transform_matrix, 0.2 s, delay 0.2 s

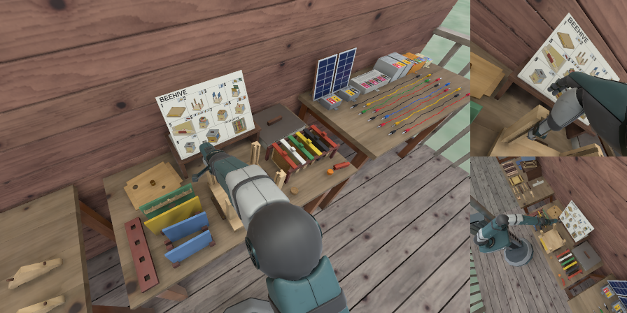R 30 743 201, -1 24 -97, -2 97 24, 90, tips 15 -6 124, 21 99 126, 4 99 125. Base. Head 70 53. Camera -34 242 873, 21 57 -79, 94 -35 0
matrix: -1.000 -0.018 -0.006 0.030 -0.019 0.970 0.242 0.743 0.001 0.242 -0.970 0.201; gripper: 0.090; thumb: 0.015 -0.006 0.124; index: 0.021 0.099 0.126; middle: 0.004 0.099 0.125
base: 0.000 0.000 0.000
head: 1.217 0.919

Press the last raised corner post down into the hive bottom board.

matrix: -1.000 -0.017 -0.004 0.030 -0.017 0.970 0.243 0.744 0.000 0.243 -0.970 0.140; gripper: 0.089
